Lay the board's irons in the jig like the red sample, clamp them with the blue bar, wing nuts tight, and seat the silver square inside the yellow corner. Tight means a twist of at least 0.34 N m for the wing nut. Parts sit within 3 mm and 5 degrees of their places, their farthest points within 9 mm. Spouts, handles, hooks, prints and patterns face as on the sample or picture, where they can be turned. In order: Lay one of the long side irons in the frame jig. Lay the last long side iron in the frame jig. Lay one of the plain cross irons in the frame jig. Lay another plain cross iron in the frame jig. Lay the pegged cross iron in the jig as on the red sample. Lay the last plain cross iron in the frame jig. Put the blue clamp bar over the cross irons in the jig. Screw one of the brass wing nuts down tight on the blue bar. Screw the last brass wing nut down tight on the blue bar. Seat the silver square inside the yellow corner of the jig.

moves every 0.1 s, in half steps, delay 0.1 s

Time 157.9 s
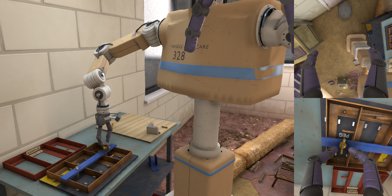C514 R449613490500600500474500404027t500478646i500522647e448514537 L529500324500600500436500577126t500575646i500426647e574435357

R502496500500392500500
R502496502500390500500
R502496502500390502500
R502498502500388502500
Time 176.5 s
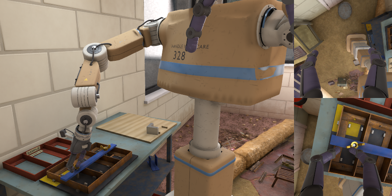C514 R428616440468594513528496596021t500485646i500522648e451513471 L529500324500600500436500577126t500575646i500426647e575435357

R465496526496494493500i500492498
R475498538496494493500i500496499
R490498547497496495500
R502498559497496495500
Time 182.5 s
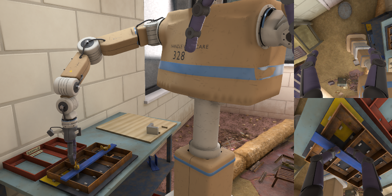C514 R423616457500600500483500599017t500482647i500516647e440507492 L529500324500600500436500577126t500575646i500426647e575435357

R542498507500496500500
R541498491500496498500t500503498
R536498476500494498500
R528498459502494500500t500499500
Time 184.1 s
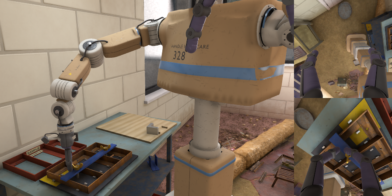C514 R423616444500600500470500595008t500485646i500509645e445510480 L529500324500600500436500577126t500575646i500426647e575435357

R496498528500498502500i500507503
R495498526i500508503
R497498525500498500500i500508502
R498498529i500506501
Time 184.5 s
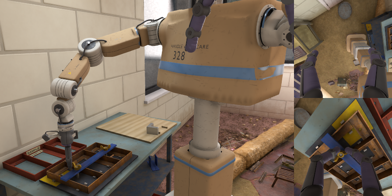C514 R421616450500600500469500595013t500485646i500514647e443509484 L529500324500600500436500577126t500575646i500426647e575435357

R501498535500496500500i500501500
R510498537500494500500i500498499
R524496534500494500500
R535498527500496500500
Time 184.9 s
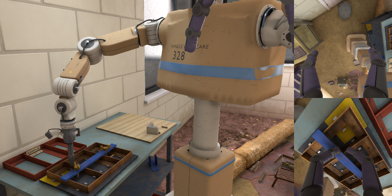C514 R422616456500600500466500594017t500483647i500516647e441507490 L529500324500600500436500577126t500575646i500426647e575435357

R540498514500496500500
R541498499502494500500t500503499
R539498481
R535498464500496498500
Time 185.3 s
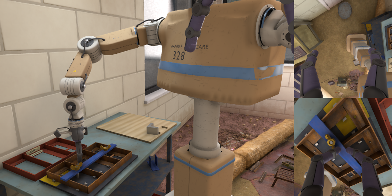C514 R429616458499600500463500593012t500487645i500515646e440506495 L529500325500600500436500577126t500575646i500426647e575435357

R531498446500494498500t500497501
R524496442500494500500t500496501
R515496448500496500500t500495502
R499498459500496500500t500498501
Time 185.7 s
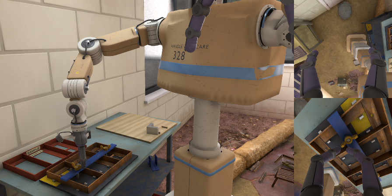C514 R434616447500600500459500591014t500485646i500515646e442508487 L529500324500600500436500577126t500575646i500426647e575435357

R485498468500494500500
R475498477t500501500
R465498487498496500500i500497500
R471490496498496502500t500496499i500500499
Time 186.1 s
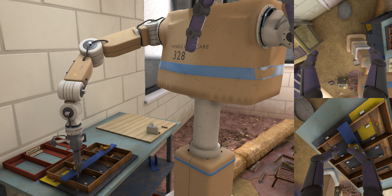C514 R431617441501600501457500590017t500484646i500518647e445509479 L529500324500600500436500577126t500575646i500426647e575435357

R490480500i500501499
R504480509t500497500
R505484515i500502500
R503490516
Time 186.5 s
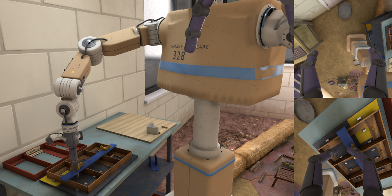C514 R428614441500600500455500589021t500480646i500518646e444507479 L529500324500600500436500577126t500575646i500426647e575435357

R503494516
R503496516
R501494516
R501496522
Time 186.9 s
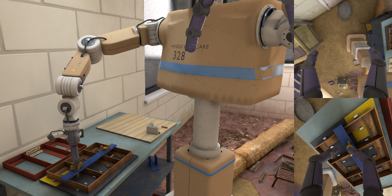C514 R428613444500600500455500589022t500481646i500519646e443506483 L529500324500600500436500577126t500575646i500426647e575435357

R497502531
R496504529
hold
hold
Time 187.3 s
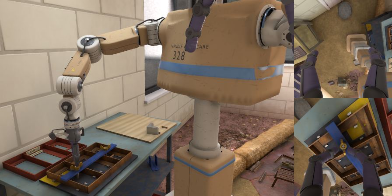C514 R427614450500600500455500590022t500481646i500519646e441506487 L529500324500600500436500577126t500575646i500426647e575435357

hold
hold
hold
R502510502500512500500
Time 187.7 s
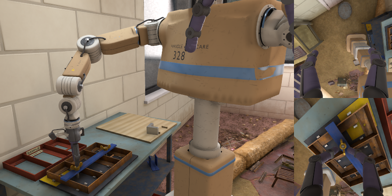C514 R427614449500600500455500589022t500481646i500519646e441506487 L529500324500600500436500577126t500575646i500426647e575435357

R502522502500526500500
R502520502500532500500
R502510500500538500500
R502504500498566500500
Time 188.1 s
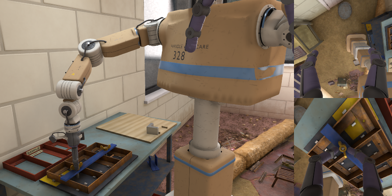C514 R427618449500600501474500596022t500481646i500519646e442509486 L529500324500600500436500577126t500575646i500426647e575435357

R502500502498594500500
R503496503500606500500
R503496503502610500500
R502498502500610500500
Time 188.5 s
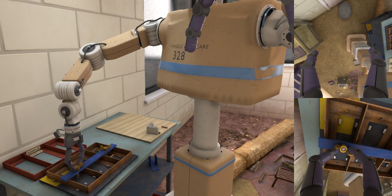C514 R427619449500600500542500591022t500480646i500519646e443513489 L529500324500600500436500577126t500575646i500426647e575435357

R502498502500608502500
R504496501500598500500
R504496501500586500500
R502498502500578500500
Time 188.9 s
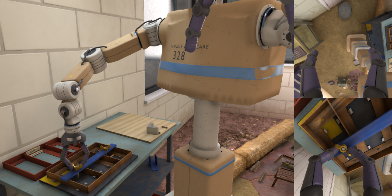C514 R427619449500600500593500536022t500480646i500519646e444518491 L529500324500600500436500577126t500575646i500426647e575435357

R504496499500580500500i500500501
R504496501500580500500
R502498502500576500500
R502496500500576500500
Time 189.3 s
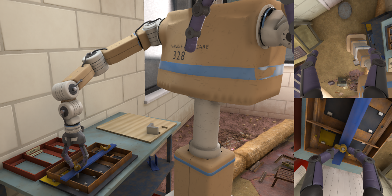C514 R427619449500600500597500477022t500480646i500519647e445521492 L529500324500600500436500577126t500575646i500426647e575435357

R504496499500578500500
R502498500500578500500
R502498500500576500500t500501499
R502496502500578500500
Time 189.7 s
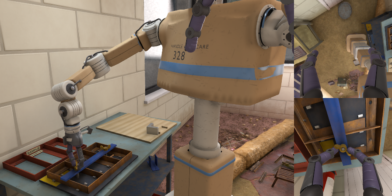C514 R427619449501600500568500427022t500480646i500519647e446524493 L529500324500600500436500577126t500575646i500426647e575435357

R502496500500578502500i500500499
R502496500500580502500
R502496502500576500500
R502496502500558500500t500503499
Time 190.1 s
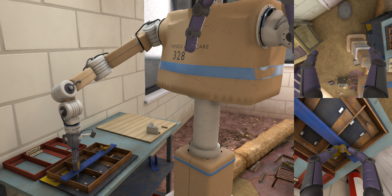C514 R427619449500600500517500401024t500479646i500520647e448526493 L529500324500600500436500577126t500575646i500426647e575435357

R502496502500488500500
hold
Ri500499500
Rt500502500
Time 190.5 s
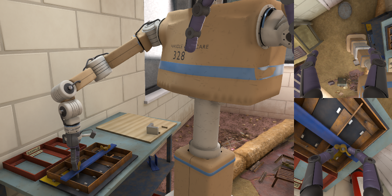C514 R427619449500600500516500401023t500480646i500520646e448527493 L529500324500600500436500577126t500575646i500426647e575435357

Ri500499500
R504496501500498500500t500497500i500504500
R504494501500486500500t500496500i500505500
R502492502500472500500t500495500i500505500
R502484502500468500500i500502500
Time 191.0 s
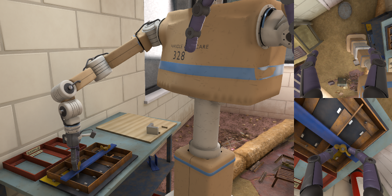C514 R428618449500600500520500402027t500478646i500522647e448526493 L529500324500600500436500577126t500575646i500426647e575435357

R503476503500472502500
R502470508498484502500
R499466516495494505500
R495464536492496512500
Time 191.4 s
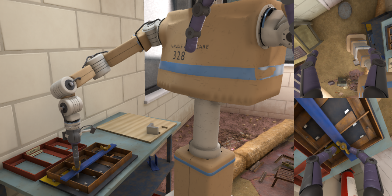C514 R427614450499600500539500408032t500475646i500524647e446524496 L529500324500600500436500577126t500575646i500426647e575435357

R490468557490494519500i500499500
R485476581489492525500t500505499i500493498
R485484599489490527500t500501500i500499500
R487490609493488526500t500505499i500492498
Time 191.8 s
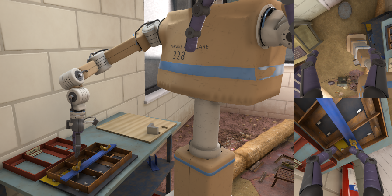C514 R424608461486599493543499410030t500476646i500523646e445522516 L529500324500600500436500577126t500575646i500426647e575435357

R492496606499488523500t500499501i500502501
R494498608504488520500
R498498607508486517500
R506498605511486514500t500499500
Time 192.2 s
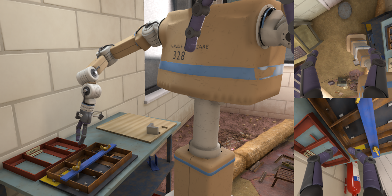C514 R421607485470595489551507414026t500478646i500521646e451515541 L529500325500600500436500577126t500575646i500426647e574435357

R513496608513488512500
R520496604512488508500i500501500
R526498603513486505500
R536498599513486505500
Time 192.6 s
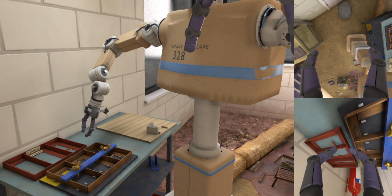C514 R423607509463593495558519421029t500477646i500522647e457504555 L529500325500600500436500577126t500575646i500426647e574435357

R545498595515486503500
R555496593515486503500
R562496587516486501500
R570498579516488499500
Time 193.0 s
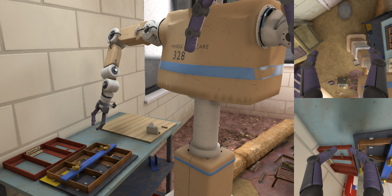C514 R432607531461592501566529430030t500477646i500523647e462493561 L529500325500600500436500577126t500575646i500426647e574435357

R579498573516488497500
R586498567515486493500
R591498560512486491500
R593496552510488490500
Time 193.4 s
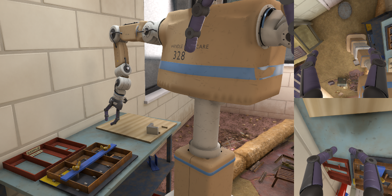C514 R448607547463593508573534441030t500477646i500523647e464489563 L529500325500600500436500577126t500575646i500426647e574435357

R598496546507488486500
R599498540503488483500
R602498535498486480500
R607498532491486477500
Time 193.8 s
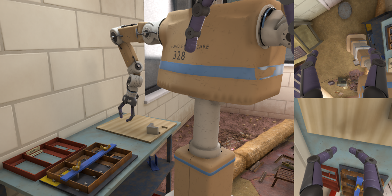C514 R469607558472596510582529450030t500477646i500523647e465490564 L529500325500600500436500577126t500575646i500426647e574435357

R604498529485486479500
R597500522478488482500
R590504520473488487500
R573510515476490491500
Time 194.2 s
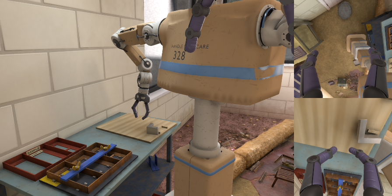C514 R491607564487599498590511457030t500477646i500523647e467495565 L529500325500600500436500577126t500575646i500426647e574435357

R553516509478494494500
R531516503487496499500
R519514502494498499500
R508508500
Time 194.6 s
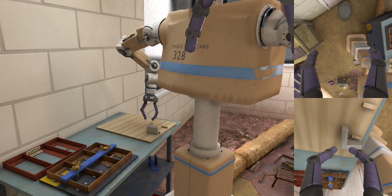C514 R502611566492598482592500462030t500477646i500523647e472505567 L529500325500600500436500577126t500575646i500426647e574435357

hold
hold
R502498500
hold
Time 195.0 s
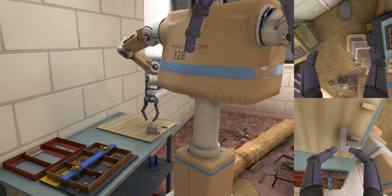C514 R503612566493598481592500462030t500477646i500523647e473506567 L529500325500600500436500577126t500575646i500426647e574435357

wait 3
R504498499
hold
R502498500
R502498500
R502506500
R502522500
R502534500
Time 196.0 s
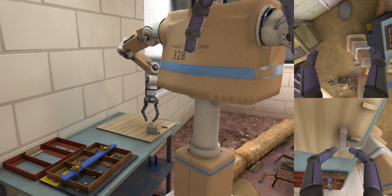C514 R503614566492598481592500462030t500477646i500523647e473507567 L529500325500600500436500577126t500575646i500426647e574435357

R504536499
R504532499t500505500i500495500
R502520500
R502512500t500505500i500495500
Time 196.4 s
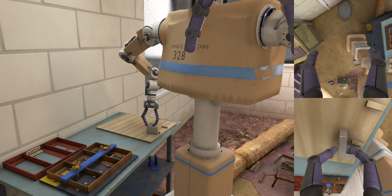C514 R503621566493598481593500462025t500479646i500521647e475513567 L529500325500600500436500577126t500575646i500426647e574435357

Rt500505500i500495500
Rt500505500i500495500
R502498500t500505500i500495500
Rt500502499i500498499
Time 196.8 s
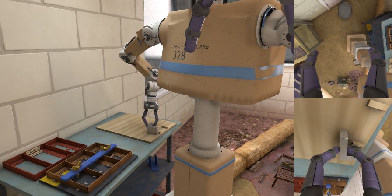C514 R503623566493598481592500462015t500484647i500516647e475514566 L529500325500600500436500577126t500575646i500426647e574435357

Rt500513494i500481491
Rt500524487i500465480
R504490501t500531481i500456470
R504474501t500530482
R502452502
R500432500
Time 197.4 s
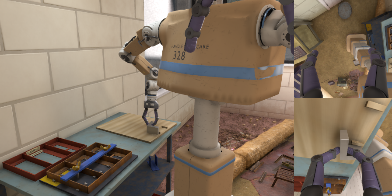C514 R503620566493598481592500462011t500487645i500515646e475513567 L529500325500600500436500577126t500575646i500426647e574435357

R485420499498500500500
R453422498
R423438496
R406464492498502500500
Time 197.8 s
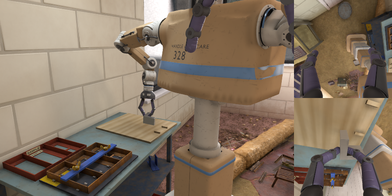C514 R496605566492598481592500462011t500487645i500515646e469499566 L529500325500600500436500577126t500575646i500426647e574435357

R397478489
R397488487500502500500
R398494483e496454491
R397496477e498464492
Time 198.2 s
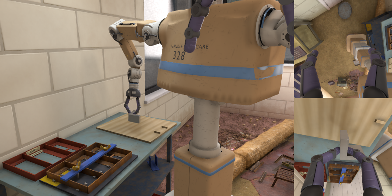C514 R473602563492598481592500461011t500487645i500515646e464483563 L529500325500600500436500577126t500575646i500426647e574435357

R402494472500502500500e499478494
R403492468
R404492461500502500500
R406492455
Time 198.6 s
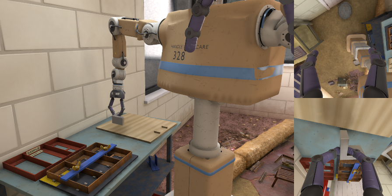C514 R451602556492598481592500460011t500487645i500515646e464477562 L529500325500600500436500577126t500575646i500426647e574435357

R411494448498502502500
R414494441
R421494435500502500500
R426492430500504500500t500528484i500456469
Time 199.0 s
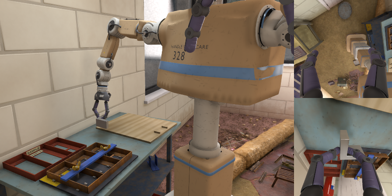C514 R431602544491598481591500459011t500487645i500515646e462481561 L529500325500600500436500577126t500575646i500426647e574435357

R430492421
R437494415
R447494413500502500500
R454492408
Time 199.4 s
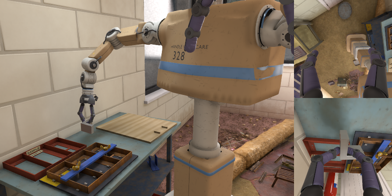C514 R415602526491598481590500457011t500487645i500515646e459494559 L529500324500600500436500577126t500575646i500426647e574435357

R463492402500502500500
R468492398
R473492395
R480494396500502500500
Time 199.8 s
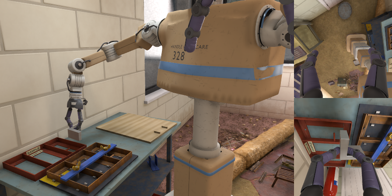C514 R406602505491598481590500456011t500487645i500515646e454511549 L529500324500600500436500577126t500575646i500426647e574435357

R485494393
R490494396500502502500
R493494393
R498494394500502500500
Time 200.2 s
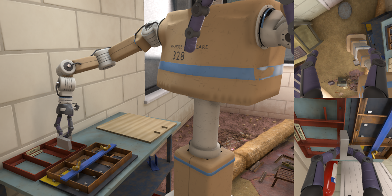C514 R403602482491598482589500455011t500487645i500515646e448519532 L529500324500600500436500577126t500575646i500426647e575435357

R503500399498502500500
R507510407
R507524427
R507538456
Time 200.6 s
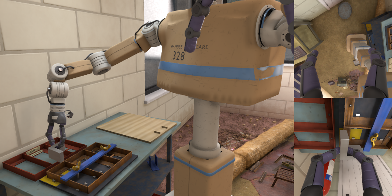C514 R403605460491598482589500454011t500487645i500515646e445523513 L529500324500600500436500577126t500575646i500426647e575435357

R505536485
R505526497
R504512501
R504502501500502500500
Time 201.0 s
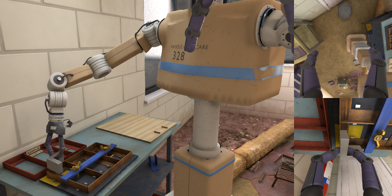C514 R403613456491598482589500454011t500487645i500515646e446526505 L529500324500600500436500577126t500575646i500426647e575435357

hold
hold
hold
hold
hold
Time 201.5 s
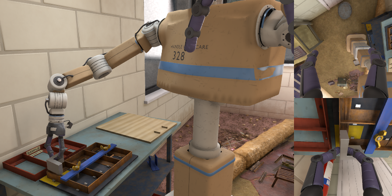C514 R403613456490598482588500453011t500487645i500515646e446526505 L529500324500600500436500577126t500575646i500426647e575435357

R507490503
hold
hold
hold
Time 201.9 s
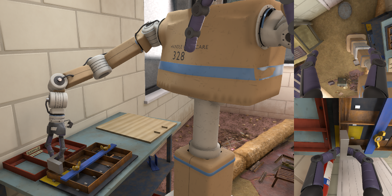C514 R403613456490598482588500453011t500487645i500515646e446526505 L529500324500600500436500577126t500575646i500426647e575435357

R504496501490498494500
R503502503481498488500t500528485i500456468
R503510505486500491500
R505516503
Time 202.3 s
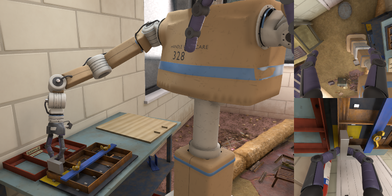C514 R403615457496597474588491454011t500487645i500515646e446526505 L529500324500600500436500577126t500575646i500426647e575435357

R504520499
R502516498
R500510498500500500500
R502506500
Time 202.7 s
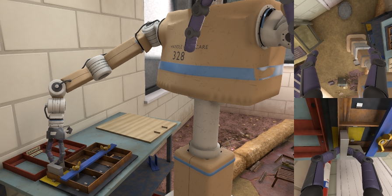C514 R402620456497596474588491454011t500487645i500515646e447527500 L529500324500600500436500577126t500575646i500426647e575435357

R506504501e505488446
R506500501e505488448
Re503492467
R505492503
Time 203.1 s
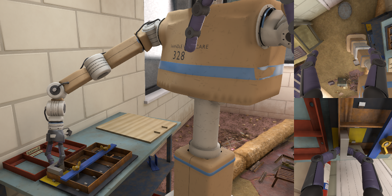C514 R402622456497596474588490454011t500487645i500515646e448524489 L529500324500600500436500577126t500575646i500426647e575435357

hold
hold
R506494501t500514493i500474487
Rt500499500i500499500e499504513
R506492501t500498500i500502500
